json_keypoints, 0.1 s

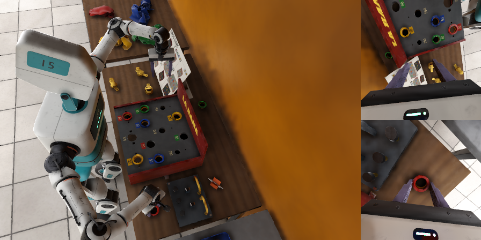R 405 -284 24, 0 0 -100, -66 -75 0, 57. L 400 370 329, 0 0 -100, -99 -16 0, 80. Base. Camera 471 -649 1400, 3 56 -83, 100 3 6
{"right": {"points": [404.9, -284.1, 144.4, 430.1, -255.0, 24.5, 379.7, -312.9, 24.4]}, "left": {"points": [400.3, 370.0, 449.4, 351.1, 361.9, 329.4, 449.6, 378.4, 329.4]}, "base": [0.0, 0.0, 0.000]}

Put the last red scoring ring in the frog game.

{"right": {"points": [404.9, -284.2, 149.9, 426.8, -258.8, 30.0, 382.9, -309.2, 29.9]}, "left": {"points": [400.1, 370.1, 449.4, 351.1, 361.9, 329.3, 449.5, 378.4, 329.5]}}
